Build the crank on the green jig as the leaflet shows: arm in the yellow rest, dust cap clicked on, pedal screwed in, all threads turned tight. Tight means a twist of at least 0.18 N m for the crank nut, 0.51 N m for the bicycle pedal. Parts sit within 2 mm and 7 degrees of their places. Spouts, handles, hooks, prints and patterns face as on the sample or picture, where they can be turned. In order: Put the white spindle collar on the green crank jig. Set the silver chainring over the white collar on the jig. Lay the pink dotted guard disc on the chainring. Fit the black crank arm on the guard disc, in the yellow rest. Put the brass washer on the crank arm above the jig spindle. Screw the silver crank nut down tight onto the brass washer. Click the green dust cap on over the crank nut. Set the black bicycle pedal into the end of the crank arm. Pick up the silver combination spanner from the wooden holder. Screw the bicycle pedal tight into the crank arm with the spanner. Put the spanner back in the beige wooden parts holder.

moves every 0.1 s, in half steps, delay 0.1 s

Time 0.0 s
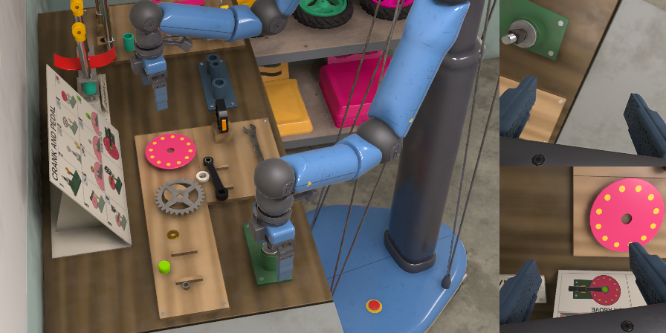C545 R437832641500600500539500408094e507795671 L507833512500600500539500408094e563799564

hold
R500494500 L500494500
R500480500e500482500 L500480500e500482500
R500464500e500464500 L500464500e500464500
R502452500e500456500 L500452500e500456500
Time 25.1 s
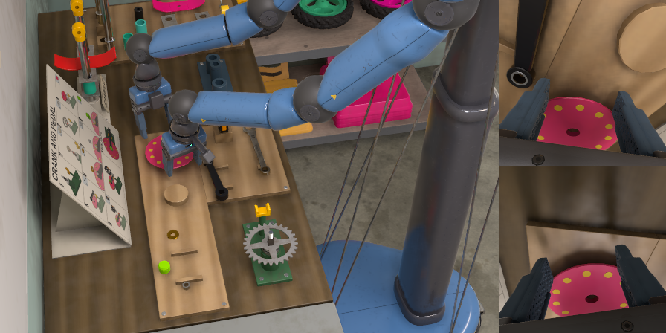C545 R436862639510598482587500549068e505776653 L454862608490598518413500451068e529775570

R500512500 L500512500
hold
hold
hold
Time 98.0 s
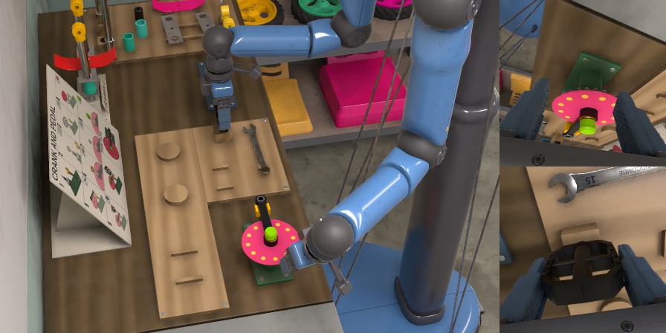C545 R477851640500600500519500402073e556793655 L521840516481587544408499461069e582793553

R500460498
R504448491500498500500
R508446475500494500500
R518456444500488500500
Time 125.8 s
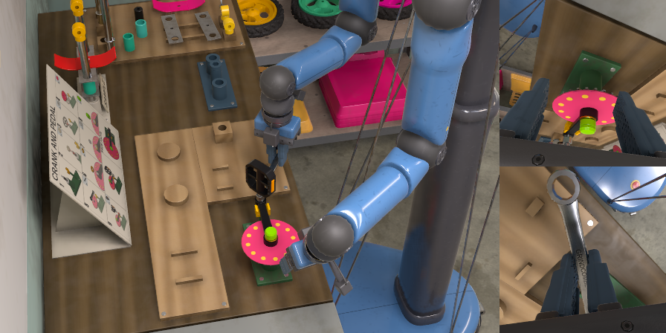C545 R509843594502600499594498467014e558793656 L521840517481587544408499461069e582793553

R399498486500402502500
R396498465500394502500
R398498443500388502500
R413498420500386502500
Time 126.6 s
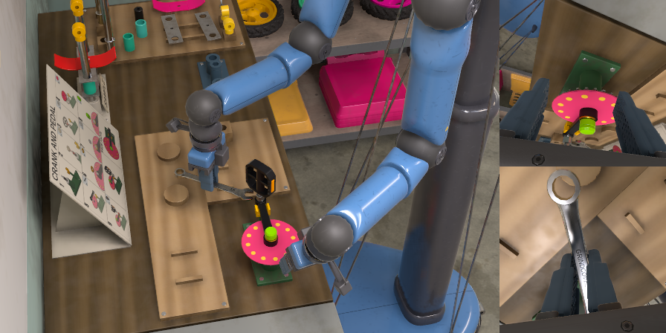C545 R471843571501600501529499596014e528783627 L521840517481588544408500461069e582793553

R521496406498408500500
R526498432498430500500
R524498456498450500500
R520498479498472500500
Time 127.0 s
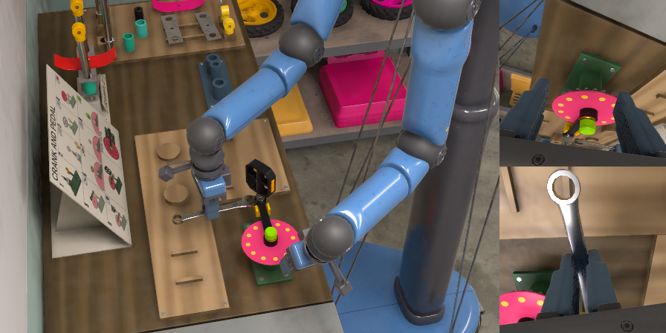C545 R474843551500600501462500592014e524775613 L521840516481587544408499461069e582793553

R513498498
R511500508
R511498508
R510498510
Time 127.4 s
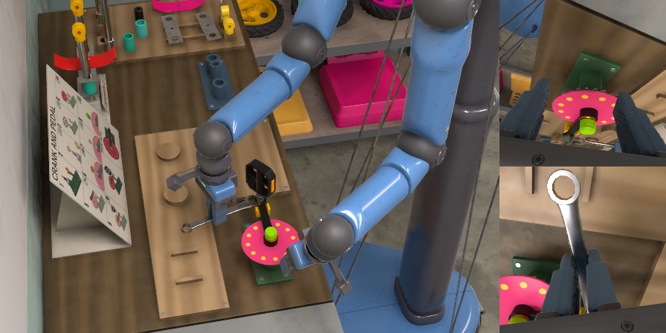C545 R477843549500600500451500587014e525775613 L521840516481587544408499461069e582793553

R512500512502500500500
R509500508
hold
R500498500
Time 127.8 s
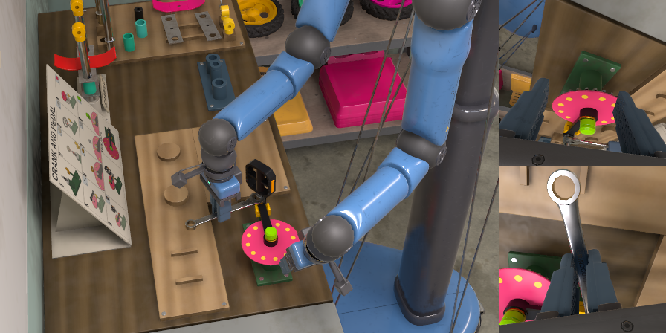C545 R479843551500600500451500587014e527777615 L521840516481587544408499461069e582793553

hold
R500498502500502500500
R496498513500514500500
R493500529500530500500
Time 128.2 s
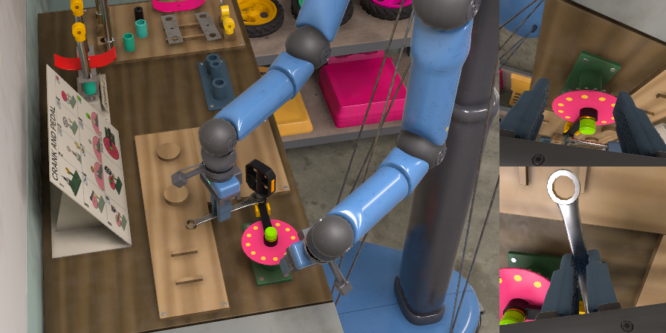C545 R479843552500600500453500588014e528778615 L521840516481587544408500461069e582793553

R490500545500550500500
R490500559500568500500
R494498570502582500500
R500498579502594500500
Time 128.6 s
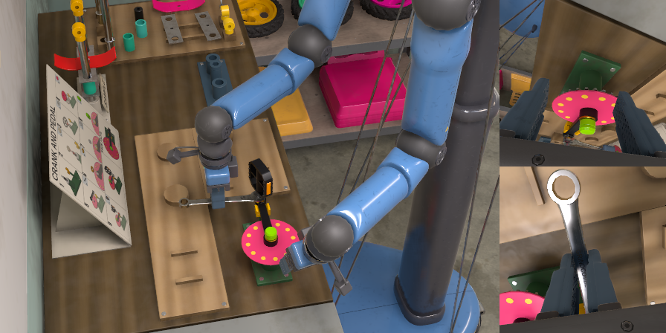C545 R477843562500600499494501600014e529781621 L521840517481587544408500461069e582793553

R516500582502598500500
R533500579502598500500
R549500570502598500500
R560500561502598498500
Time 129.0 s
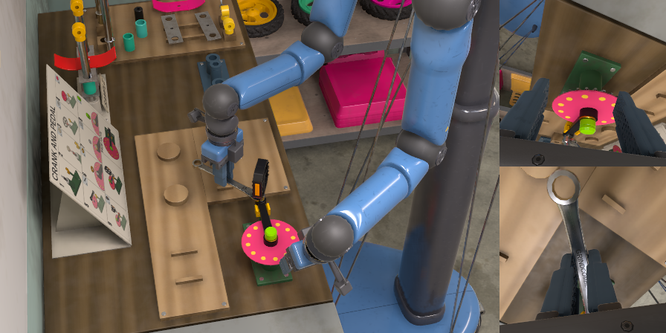C545 R481843580499600499564501577014e537788634 L521840517481587545408500461069e582793553

R571500547502598498500
R577498534502598498500
R582500517502598498500
R585500503501598496500
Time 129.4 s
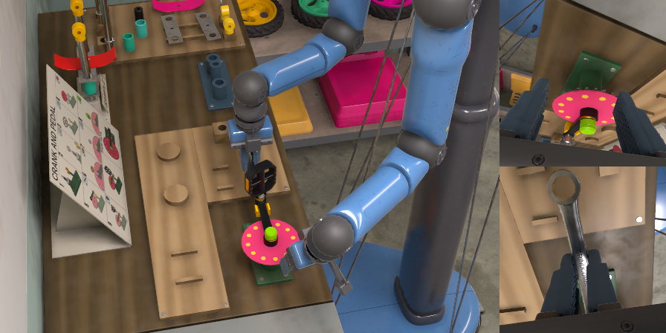C545 R497843589499600500599501511014e550792647 L521840517481587544408499461069e582793553

R582500486499596496500
R576500473498592498500
R564498463498584498500
R552498458499576496500
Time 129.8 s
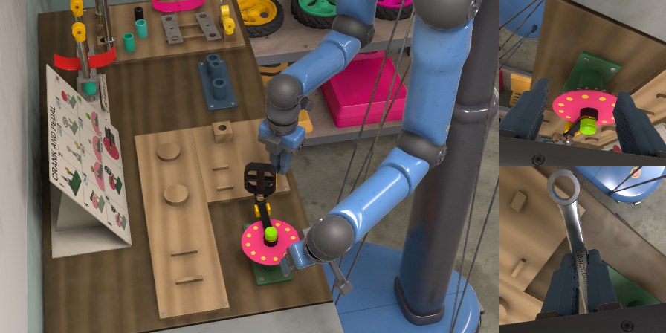C545 R514843586498600501581502442014e556793653 L521840517481587544408499461069e582793553

R538500460497560495500
R524500468496544497500
R517498485498522498500
R515498505
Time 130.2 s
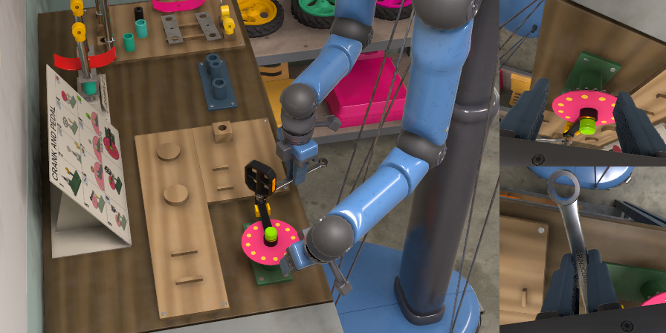C545 R521843578500600500550500414014e556793650 L521840516481587544408499461069e582793553

R517498517
R519500520
R510500524500488500500
R492500531500472500500
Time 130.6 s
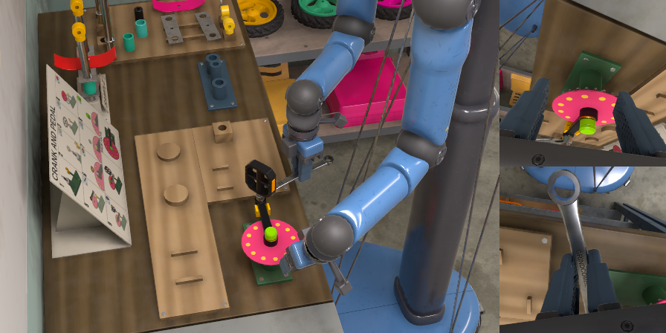C545 R525843582501600500551499414014e557793653 L521840517481587544408499461069e582793553

R466498541500450500500
R442500551500430502500
R425500548500418502500
R416500536500414502500
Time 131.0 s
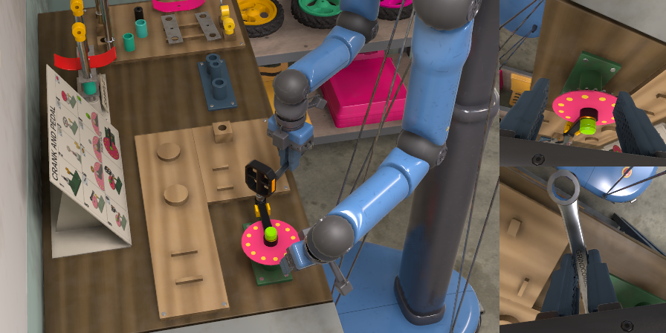C545 R516843591501600499582499443014e559793657 L521840516481587544408499461069e582793553

R411498523502410502500
R404498505502406502500
R398498490500402502500
R396498465500394502500
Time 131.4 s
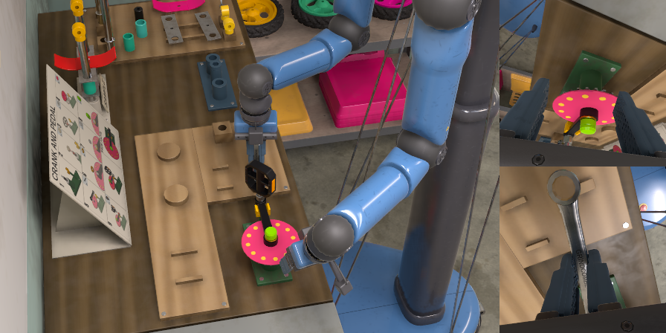C545 R496843594501600500600499509014e554793651 L521840517481587544408499461069e582793553

R398498443500388502500
R410498421500386502500
R428498404500386502500
R454496390500386502500
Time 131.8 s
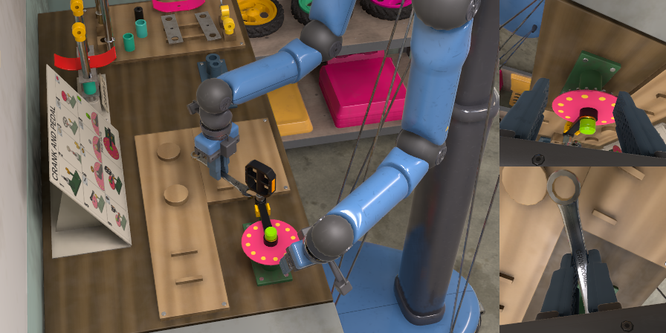C545 R475843581501600500560499580014e537788636 L521840517481588544408499461069e582793553

R478496384498386500500
R503496391498394500500
R521496404498406502500
R527498428498426502500
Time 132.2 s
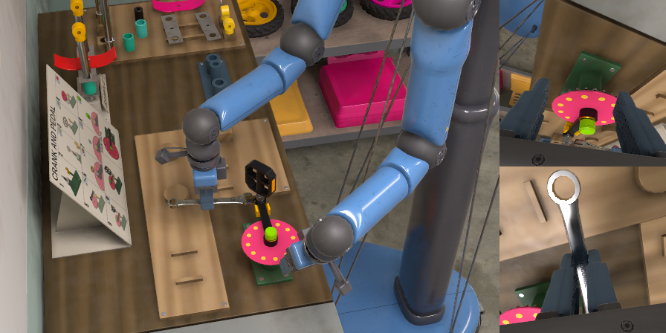C545 R472843557500600501482499598014e525778619 L521840516481587544408500461069e582793553

R525498452498450500500
R518498477498472500500
R513498496500488500500
R511500508
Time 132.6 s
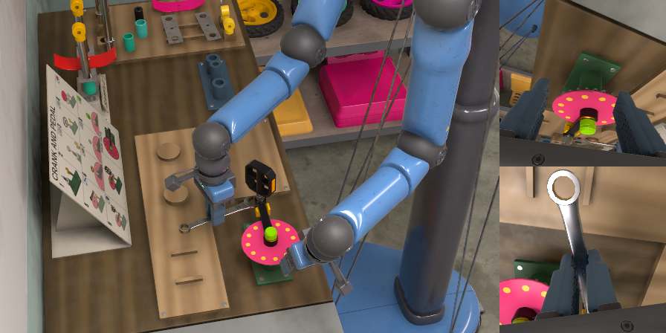C545 R476843548500600500451500587014e525774612 L521840516481587544408499461069e582793553

R508500510
R510498510
R514498513
R510498510
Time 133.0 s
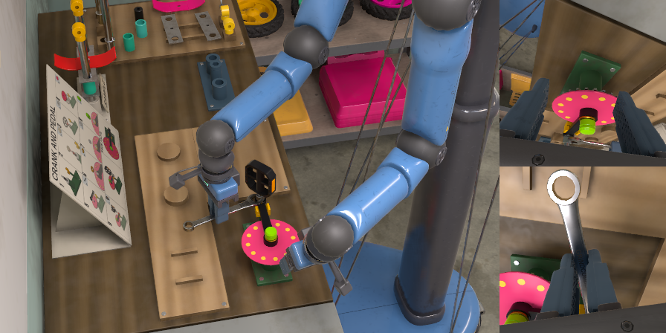C545 R479843550500600500451500587014e526776614 L521840516481587545408500461069e582793553

hold
hold
hold
hold
R496500513500516500500
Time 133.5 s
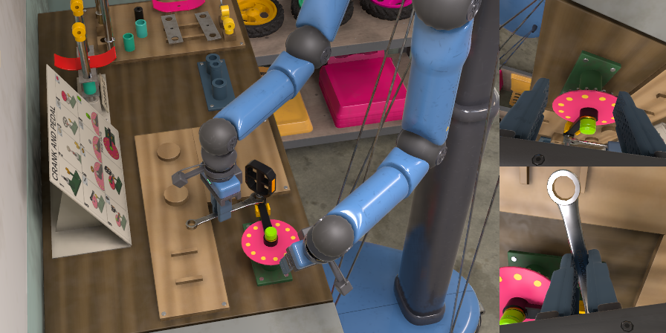C545 R479843551500600500451500587014e528778615 L521840516481587544408499461069e582793553

R492500531500534500500
R489500549500554500500
R489498561500570500500
R493498572502584500500
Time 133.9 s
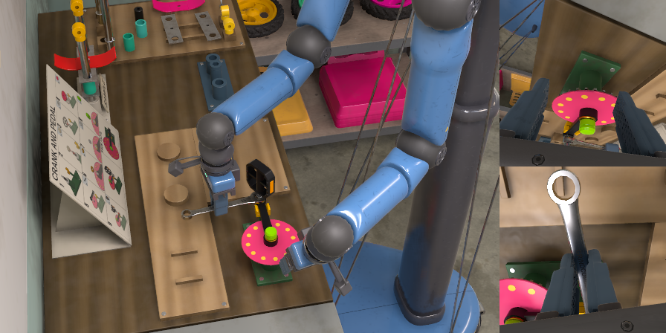C545 R478843557500600500473500596014e528780619 L521840516481587545408500461069e582793553

R502500580502594500500
R518500580502598500500
R535500577502598500500
R549498570502598498500
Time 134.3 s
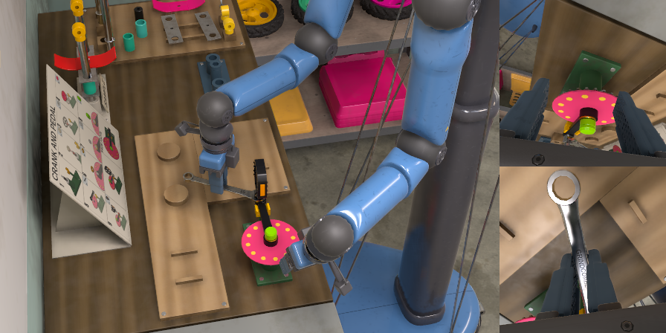C545 R478843574500600499541501591014e534787631 L521840517481587545408500461069e582793553

R561500559502600498500
R571500545502598498500
R580500532502598498500
R585500515502598498500
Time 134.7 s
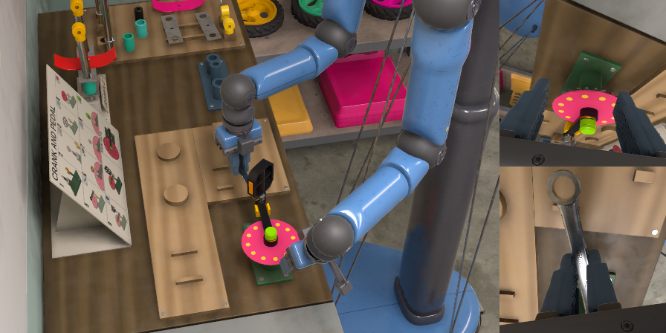C545 R491843587499600499593501537014e547792644 L521840517481587544408499461069e582793553

R585500501501598496500
R580500486499594496500
R574500472498590498500
R564498463498584498500
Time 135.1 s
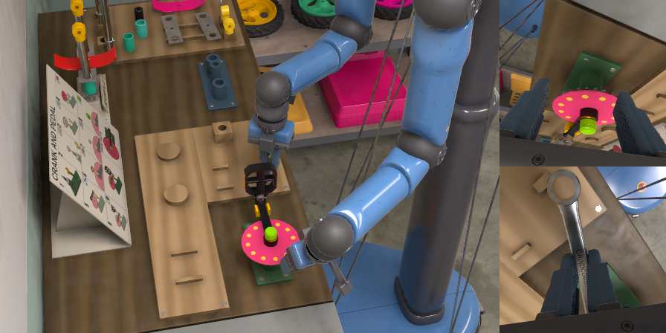C545 R509843588499600500593501463014e556793652 L521840516481587544408499461069e582793553

R552498456499576496500
R536498460497558495500
R522500469496540497500
R517500487498520498500
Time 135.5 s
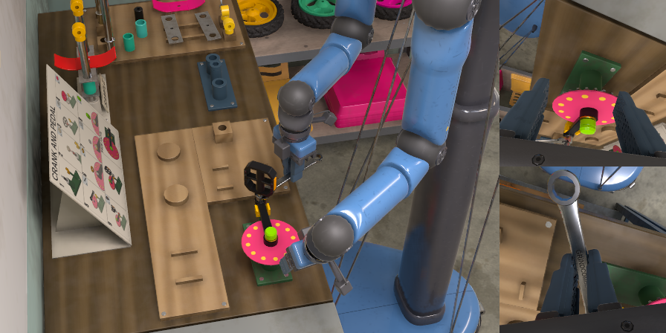C545 R520843580500600500558500418014e556793651 L521840517481587544408499461069e582793553

R517498507
R519498518
R519500520498496500500
R508500524498484500500
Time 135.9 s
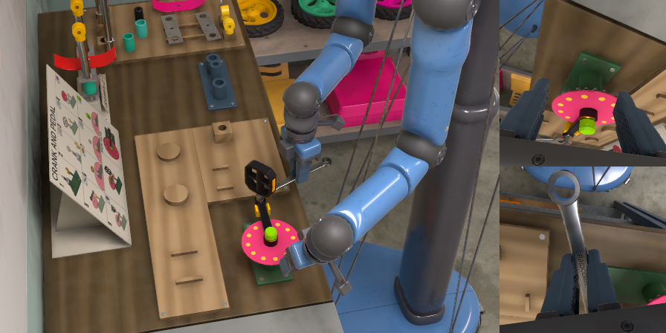C545 R524843580501600500550499413014e557793652 L521840516481587544408500461069e582793553

R490500533500470500500
R464498542502450500500
R440498550502428502500
R423500545500416502500
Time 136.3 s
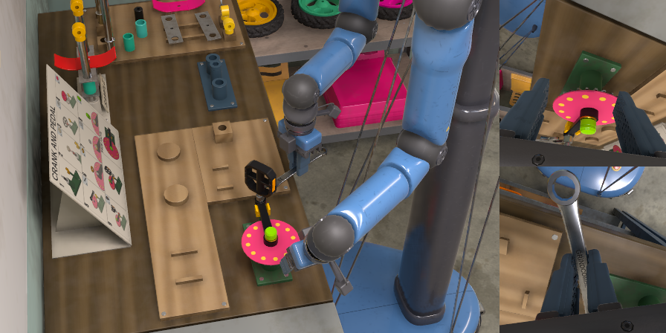C545 R521843587501600500568499427014e559793657 L522840516481587544408499461069e582793553

R416500536500414502500
R411498523500410502500
R404498505502406502500
R397500488502402502500
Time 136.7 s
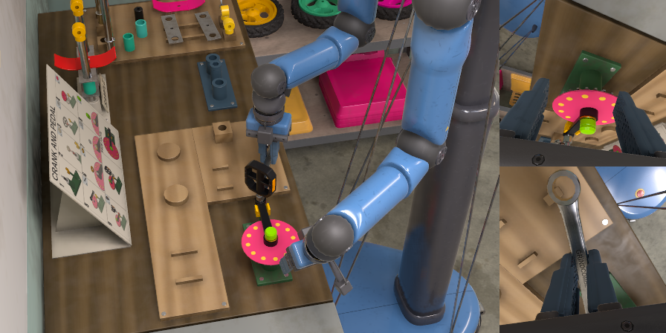C545 R504843595501600499599499484014e557793654 L521840517481587544408499461069e582793553

R395500463500394502500
R399498441500388502500
R413496420500386502500
R432496403498386500500
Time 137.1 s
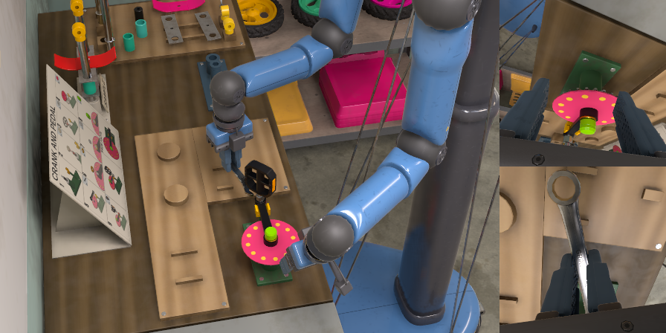C545 R481843588501600500581499559014e541790640 L521840517481587544408499461069e582793553

R457496389498384500500
R480496383498386502500
R503498391498396502500
R521498406498408502500
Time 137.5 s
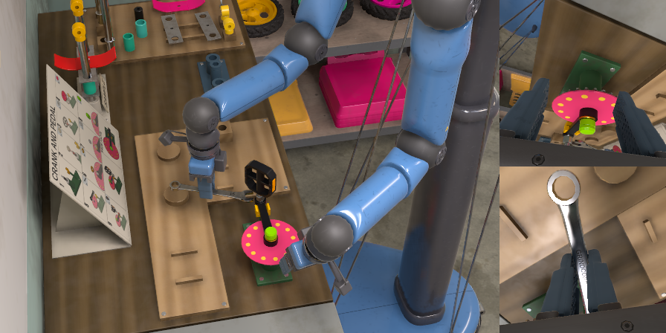C545 R471843565501600500508499600014e526780622 L521840516481588544408500461069e582793553

R527498430498428502500
R524496454498450500500
R518498479500474500500
R513498498500490500500
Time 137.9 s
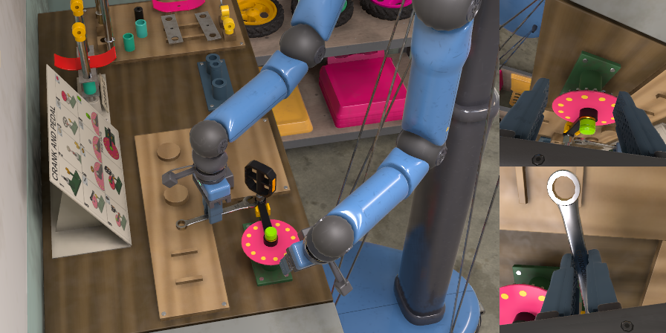C545 R475843549500600500454500589014e524774612 L521840516481587544408499461069e582793553

R511498506
R509498508
R510500510500502500500
R514500515
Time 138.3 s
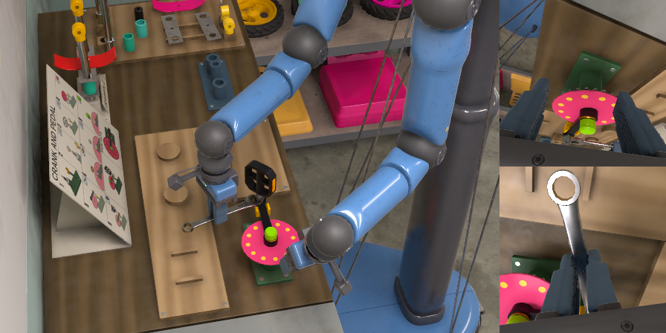C545 R478843549500600499450500587014e526776613 L521840516481587544408500461069e582793553

hold
hold
R500500500
R500500500
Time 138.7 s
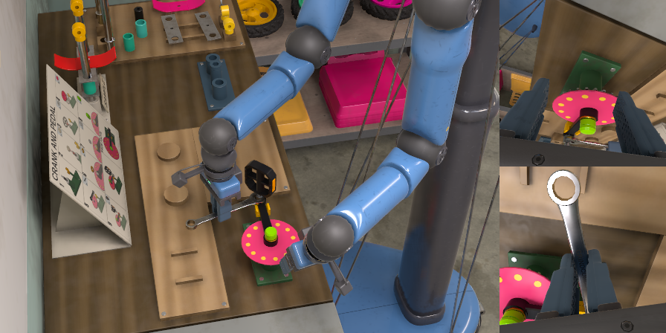C545 R479843551500600500451500587014e527778615 L521840517481587544408499461069e582793553

hold
hold
R498498514500514500500
R493498529500532500500
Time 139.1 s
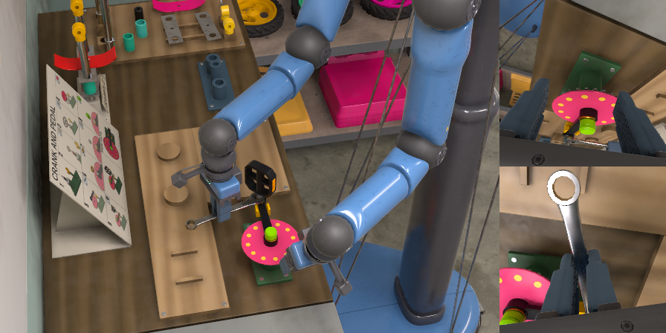C545 R479843551500600500452500588014e528778615 L521840516481587544408500461069e582793553

R490500545500550500500
R488500557502566500500
R494498570502582500500
R500498579502594500500
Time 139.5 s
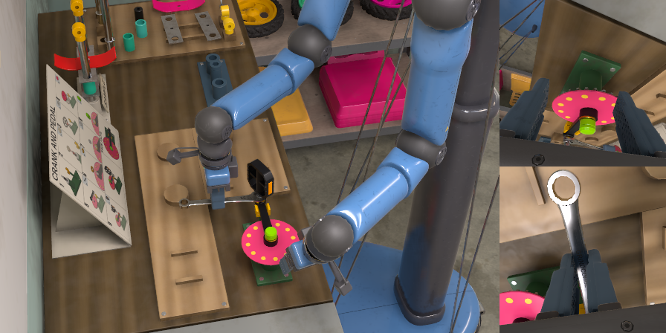C545 R477843562500600500493500600014e529781621 L521840517481587544408500461069e582793553

R516500582502598500500
R529500576502594500500
R535500557502576500500
R534498538502556498500
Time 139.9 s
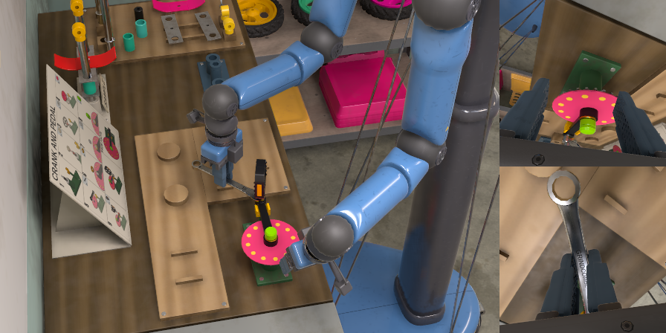C545 R481843579499600499561501579014e537788634 L521840517481587544408499461069e582793553

R534500528502548498500
R534500526502548498500
R536500525500548498500
R537498521500548498500
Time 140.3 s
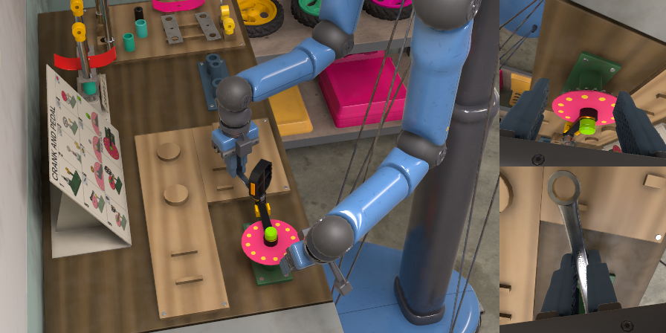C545 R488843585500600500587500550014e544791641 L521840516481587545408500461069e582793553

R540498517502548498500
R541498511502546498500
R541500507500546498500
R542500503500546498500
